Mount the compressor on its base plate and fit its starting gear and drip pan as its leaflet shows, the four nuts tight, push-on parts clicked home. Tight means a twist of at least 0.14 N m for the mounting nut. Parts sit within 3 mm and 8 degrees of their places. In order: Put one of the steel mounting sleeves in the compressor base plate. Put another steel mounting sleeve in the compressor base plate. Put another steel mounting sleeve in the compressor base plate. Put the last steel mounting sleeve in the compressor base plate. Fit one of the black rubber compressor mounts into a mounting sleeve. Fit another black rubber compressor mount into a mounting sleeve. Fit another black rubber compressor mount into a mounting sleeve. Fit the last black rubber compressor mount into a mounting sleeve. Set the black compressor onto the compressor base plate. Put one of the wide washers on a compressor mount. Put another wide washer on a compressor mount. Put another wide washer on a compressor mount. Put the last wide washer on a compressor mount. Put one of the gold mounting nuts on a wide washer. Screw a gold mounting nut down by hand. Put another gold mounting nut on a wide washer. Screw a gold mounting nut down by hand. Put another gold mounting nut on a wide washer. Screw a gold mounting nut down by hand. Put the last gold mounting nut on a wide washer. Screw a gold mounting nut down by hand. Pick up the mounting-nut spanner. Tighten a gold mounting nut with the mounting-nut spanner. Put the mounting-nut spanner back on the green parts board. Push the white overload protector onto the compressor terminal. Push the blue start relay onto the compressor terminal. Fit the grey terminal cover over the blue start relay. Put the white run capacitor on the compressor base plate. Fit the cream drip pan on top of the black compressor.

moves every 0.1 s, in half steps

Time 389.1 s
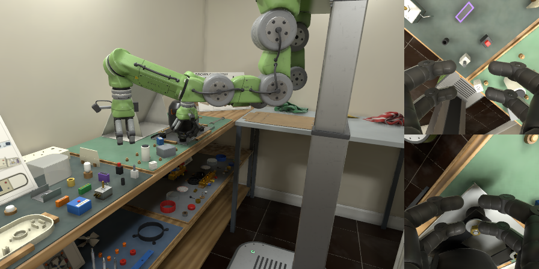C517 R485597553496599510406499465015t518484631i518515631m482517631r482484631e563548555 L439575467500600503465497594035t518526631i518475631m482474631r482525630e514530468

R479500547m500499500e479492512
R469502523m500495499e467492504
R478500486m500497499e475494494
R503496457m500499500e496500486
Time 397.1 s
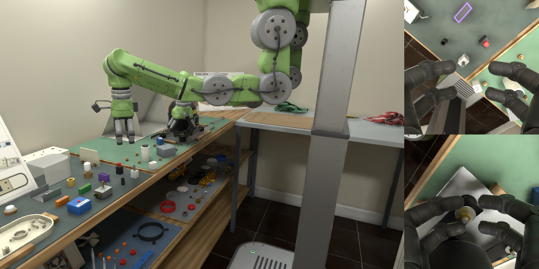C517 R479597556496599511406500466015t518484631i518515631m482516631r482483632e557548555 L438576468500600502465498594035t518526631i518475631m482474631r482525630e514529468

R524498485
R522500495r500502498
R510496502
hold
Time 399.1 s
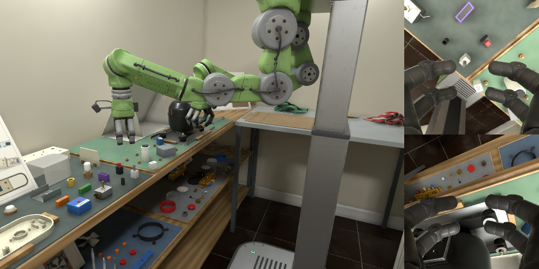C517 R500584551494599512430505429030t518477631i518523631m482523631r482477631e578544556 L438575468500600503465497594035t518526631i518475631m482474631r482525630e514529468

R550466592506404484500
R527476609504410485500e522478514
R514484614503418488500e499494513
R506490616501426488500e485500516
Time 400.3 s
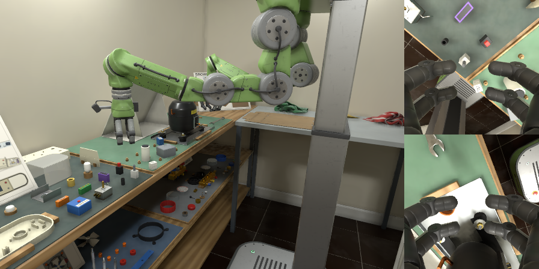C517 R514580622498600505567505426030t518477631i518523631m482523631r482477631e575536573 L438576468500600503465497594035t518526631i518475631m482474631r482525630e514529468

R532524611499472498500
R536526609499476498500
R538528610499480498500
R540532609499482498500
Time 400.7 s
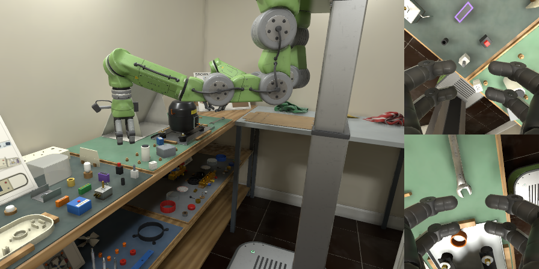C517 R521586645499600503580502440030t518477631i518523631m482523631r482477631e571535585 L438575468500600503465497594035t518526631i518475631m482474631r482525630e514529468

R541532606498484501500
R543534601498488501500
R543532595500490500500
R537526578500492500500
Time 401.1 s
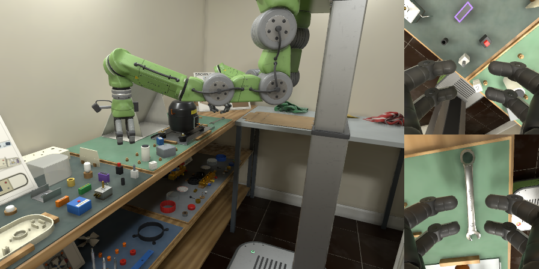C517 R529593666500600500585500448030t518477631i518523631m482523631r482477631e569533600 L438575468500600503465497594035t518526631i518475631m482474631r482525630e514529468

R527518556
R515508528
R507502510
hold
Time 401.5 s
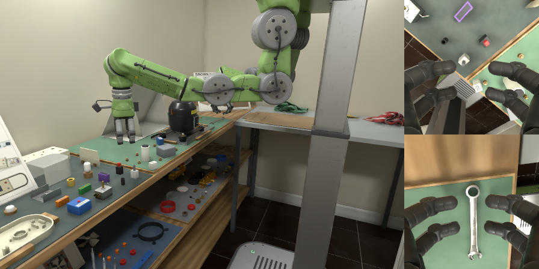C517 R533596674500600499586500449030t518477631i518523631m482523631r482477631e569532606 L438575468500600503465498594035t518526631i518475631m482474631r482525630e514529468

hold
R501498497500498500500
hold
R501508497
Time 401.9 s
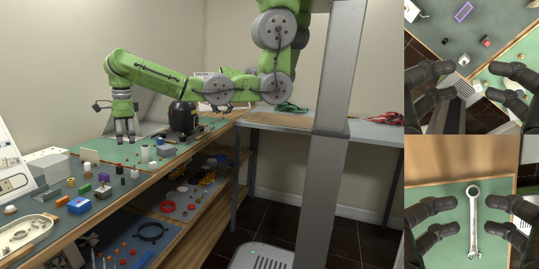C517 R533596674500600500587500450030t518477631i518523631m482523631r482477631e569532605 L438575468500600503465498594035t518526631i518475631m482474631r482525630e514529468

R502528495
R504540494502500499500
R502540495
R501530497
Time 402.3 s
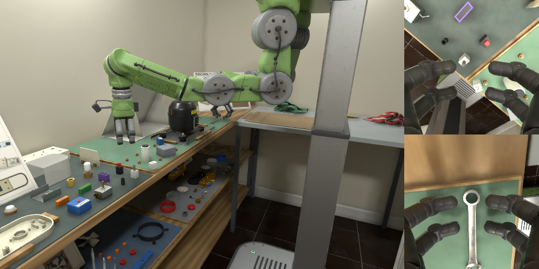C517 R533603673500600500587500450030t518477631i518523631m482523631r482477631e569535605 L438575468500600503465498594035t518526631i518475631m482474631r482525630e514529468

R502512499500500500500
hold
hold
hold
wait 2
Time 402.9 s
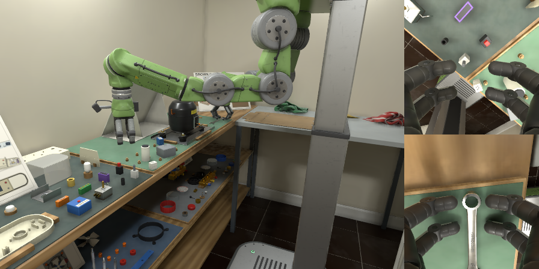C517 R533605673500600500587500450030t518477631i518523631m482523631r482477631e569535605 L438575468500600503465498594035t518526631i518475631m482474631r482525630e514529468

R500498496
R499498494
hold
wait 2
Rt500506500i500496500m500496500r500504500
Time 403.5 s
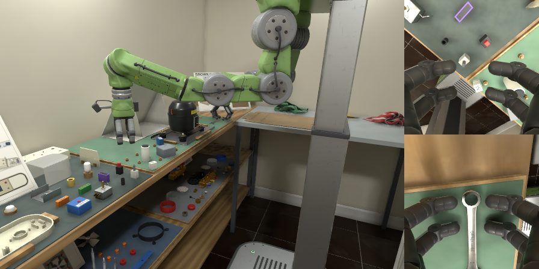C517 R533605672500600500587500450030t518477631i518523631m482523631r482477631e569536605 L438575468500600503465498594035t518526631i518475631m482474631r482525630e514529468

Rt500507500i500495500m500495500r500505500
Ri500495500m500495500r500505500
Ri500495500m500495500r500505500
Ri500495500m500495500r500505500
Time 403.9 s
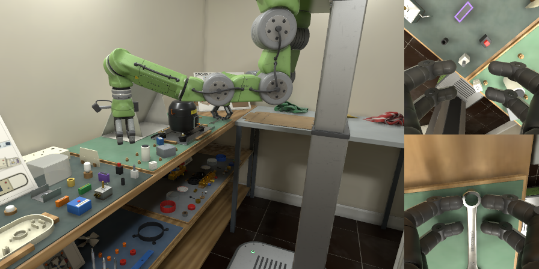C517 R533605672500600500587500450018t518484631i518518631m482518631r482482631e569536605 L438575468500600503465498594035t518526631i518475631m482474631r482525630e514529468

Rt500502500i500495500m500495500r500505500
Rt500498500i500500499m500495500r500505500
Rm500495500r500505500
Ri500501499m500495500r500505500
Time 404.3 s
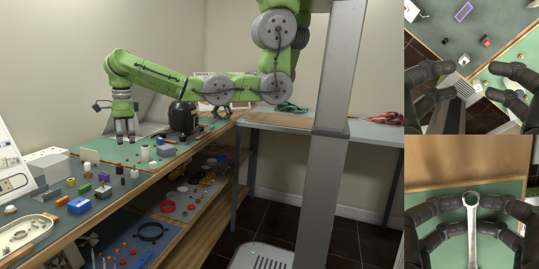C517 R533605672500600500587500450018t518483631i518517631m482512631r482487631e569536605 L438575468500600503465498594035t518526631i518475631m482474631r482525630e514529468

Rt500502499i500498499m500498499r500502499
Rt500505498i500493498m500495497r500505497
Rm500495496
hold
hold
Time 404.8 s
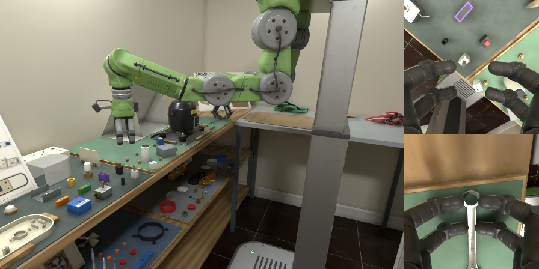C517 R533605672500600500586500450015t518485630i518515630m482511630r482488630e569536605 L438575468500600503465498594035t518526631i518475631m482474631r482525630e514529468

hold
hold
Rm500496498
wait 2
Rt500501499i500497498m500497498r500503498
Rt500501500i500499500m500499500r500501500
Rt500499500i500501500m500501500r500499500
Rt500498500i500501500m500502500r500498500
Rt500498500i500502500m500503500r500497500
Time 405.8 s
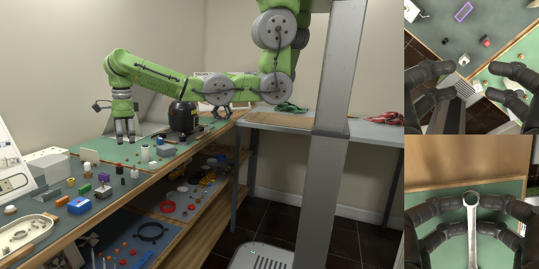C517 R533605672500600500587500450018t518483630i518517630m482513630r482487630e569536605 L438575468500600503465498594035t518526631i518475631m482474631r482525630e514529468

Rt500497500i500503500m500503500r500497500
Rt500494500i500507500m500509500r500491500
Rt500495500i500505500m500509500
hold
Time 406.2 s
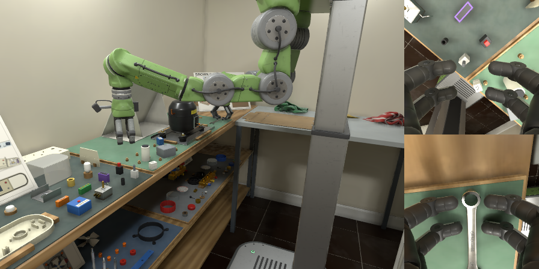C517 R533605672500600500587500450029t518477630i518522631m482521630r482479630e569536605 L438575468500600503465498594035t518526631i518475631m482474631r482525630e514529468

hold
hold
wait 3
R503498501
R503500503
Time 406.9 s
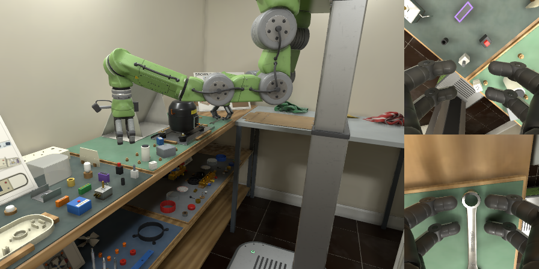C517 R533605673500600500587500450030t518477630i518523631m482523630r482477630e569536605 L438575468500600503465498594035t518526631i518475631m482474631r482525630e514529468

hold
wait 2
Rt500506500i500495500m500495500r500505500
hold
Ri500495500
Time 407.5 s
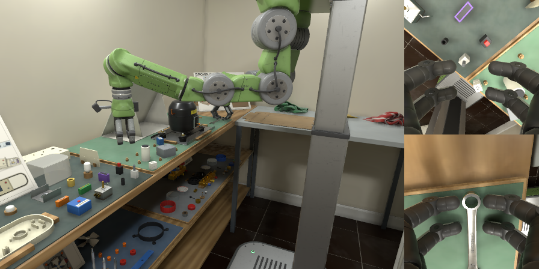C517 R533605673500600500587500450022t518481630i518519631m482520630r482480630e569536605 L438575468500600503465498594035t518526631i518475631m482474631r482525630e514529468

Rt500503500i500495500m500495500r500505500
Ri500495500m500495500r500505500
Rt500502500i500495500m500495500r500505500
Rt500498500i500501500m500495500r500505500
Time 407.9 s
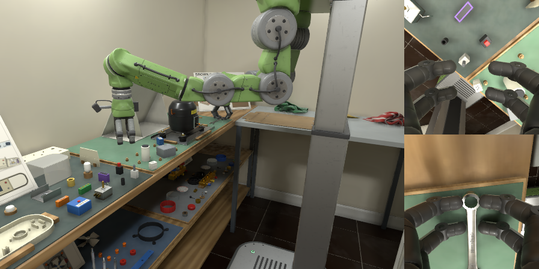C517 R533605673500600500587500450016t518484631i518516631m482515630r482486630e569535605 L438575468500600503465498594035t518526631i518475631m482474631r482525630e514529468

Rm500495500r500505500
Ri500501499m500495500r500499500
R502500499t500503499i500496498m500498498r500503498
Rt500507497i500489495m500492495r500509495
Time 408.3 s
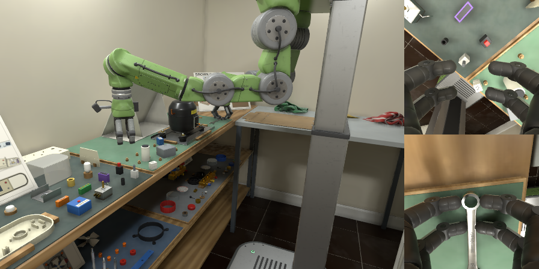C517 R533605673500600500587500450018t518482630i518516630m482512631r482487631e569535605 L438575468500600503465498594035t518526631i518475631m482474631r482525630e514529468

Rt500511495i500484492m500487491r500515491
Rt500510495i500484491m500485491r500516491
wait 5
R502500499
hold
hold
R502488499
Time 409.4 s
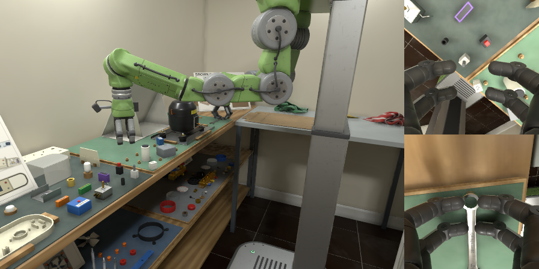C517 R533605673500600500586500450014t518485630i518514630m482511629r482488629e569535605 L438575468500600503465498594035t518526631i518475631m482474631r482525630e514529468

R498478496
R488472488501494502500
R473470475503486501500
R451470459505476502500
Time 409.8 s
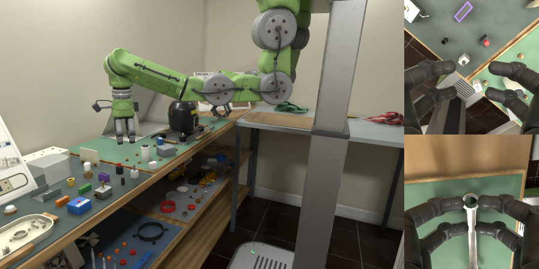C517 R530600671500600501589501454014t518485630i518514630m482511630r482488630e569535603 L438575468500600502465498594035t518526631i518475631m482474631r482525630e514529468

R433474443505466502500
R423478436504460500500
R420478435504458500500
R420478435505458502500
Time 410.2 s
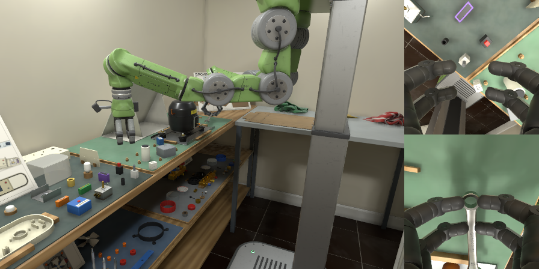C517 R514596658499600505598502480014t518485630i518514630m482511630r482488630e564535595 L438575468500600503465498594035t518526631i518475631m482474631r482525630e514529468

R422478434505460502500
R423476436505460502500
R428478438504462500500
R443482451504470500500
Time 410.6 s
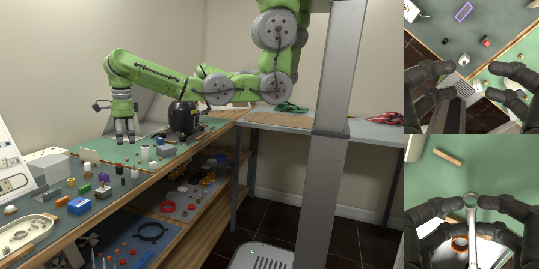C517 R498591645496600509600503509014t518485630i518514630m482511630r482488630e559534589 L438575468500600503465498594035t518526631i518475631m482474631r482525630e514529468

R461488467503480501500
R481494482500488500500
R495496494
hold
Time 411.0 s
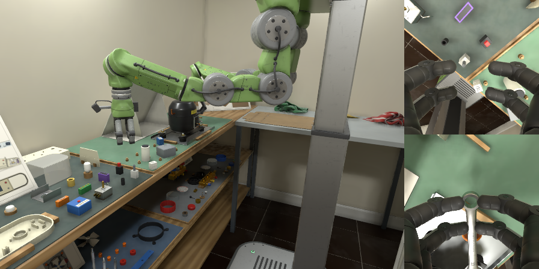C517 R492590640496599510598502520014t518485630i518514630m482511630r482488630e556533587 L438576468500600503465498594035t518526631i518475631m482474631r482525630e514529468

Rt501509494i500484491m500486492
hold
hold
R502500499
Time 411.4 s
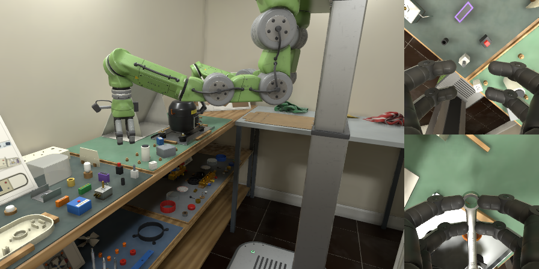C517 R492590640496599510598502519014t519485630i518514630m482511630r482488630e556533588 L438575468500600503465498594035t518526631i518475631m482474631r482525630e514529468

R503504501498500501500
R503508501
R502510499497502499500
R504510498496502500500
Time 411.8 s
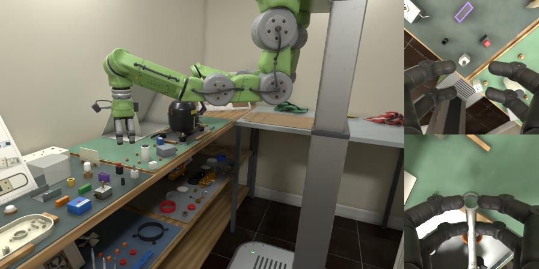C517 R492592641496600508598502519014t519485630i518514630m482511630r482488630e556533588 L438575468500600503465498594035t518526631i518475631m482474631r482525630e514529468

R504510498
R504508498
R503506497
R504504494
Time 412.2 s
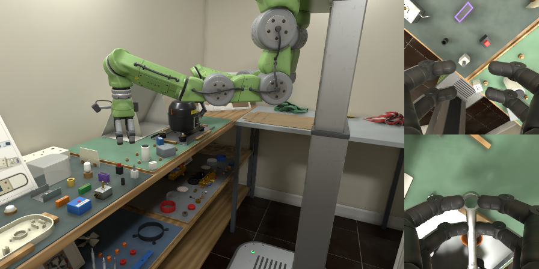C517 R492594640496600507598503519014t519485630i518514630m482511630r482488630e556534588 L438575468500600503465498594035t518526631i518475631m482474631r482525630e514529468

R506500493
R507498492
R506498493
R504500489
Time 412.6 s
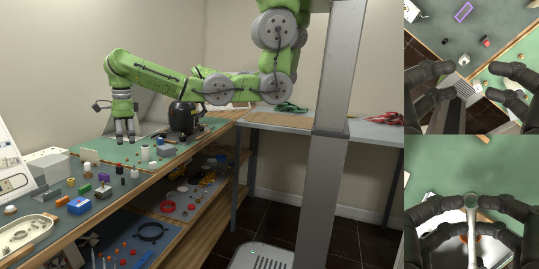C517 R493594639496600507598503519014t519485630i518514630m482511630r482488630e557534587 L438575468500600503465498594035t518526631i518475631m482474631r482525630e514529468

R507498490
R508500490
R506500489
R505498491
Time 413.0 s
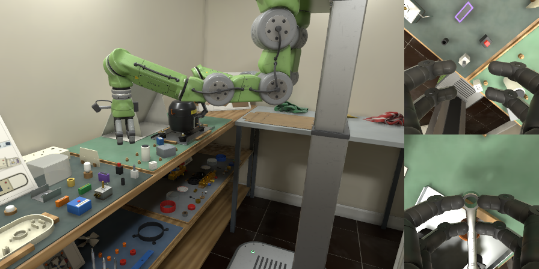C517 R494594637496600507598503519014t519485630i518514630m482511630r482488630e558535586 L438575468500600503465498594035t518526631i518475631m482474631r482525630e514529468

hold
hold
hold
R518498501500514500500
R537498503500530500500
